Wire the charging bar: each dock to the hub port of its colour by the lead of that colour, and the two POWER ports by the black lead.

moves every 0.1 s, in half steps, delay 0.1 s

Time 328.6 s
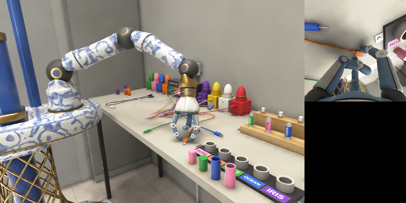C515 R526587438490597476462474411034t500528603i519511647m478512645e473494499

hold
R500500500
R502502498m502500500
Rm501500500
hold
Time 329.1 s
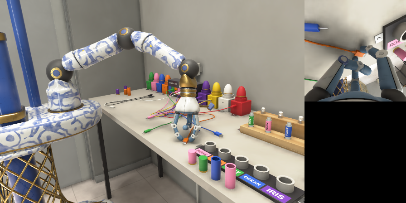C515 R527587438490597476462474411032t500529603i519511647m481511647e474494498

hold
hold
hold
Rm501500500
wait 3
Ri495497500m505497500
hold
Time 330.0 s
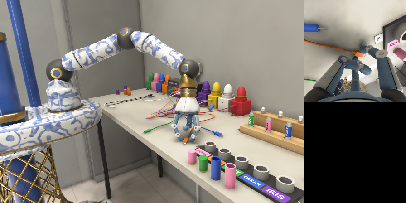C515 R527587438490597476462474411031t500528603i519511647m482511647e474494498

Rm506496500
R500500500m507495499
Ri496498499m508494498
Ri494498498m508493496
Ri492498497m507494495
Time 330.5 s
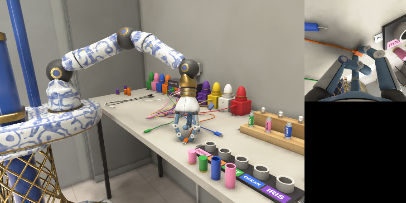C515 R526586438490597476462474411025t500529603i516508647m487508648e474494498

Ri490498497m506496495
Ri488498495m505500495
Ri487499495m504504497
Ri487499494m505507497
Rm507509499
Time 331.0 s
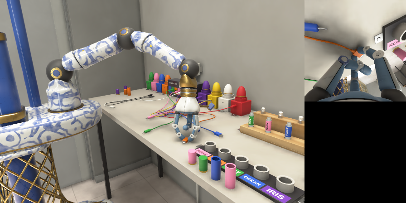C515 R527587438490597476462474411024t500529603i512508646m485506645e474494498

Ri486495495m513502500
Ri478487484m522490488
Ri479487484
Ri477490484m521488486
Ri479500488m518492489
